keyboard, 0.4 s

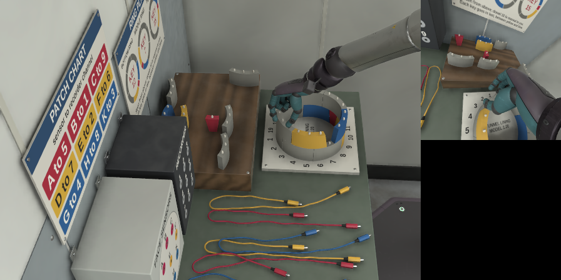R 118 991 1040, -16 97 -18, -81 -3 58, 13, tips 15 27 124, 15 67 125, 7 44 74, -10 40 66, -21 39 59. Base. Camera 1064, -5 71 70, 100 7 0

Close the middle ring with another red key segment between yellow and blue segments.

> a25 r3 w7 i1 q16
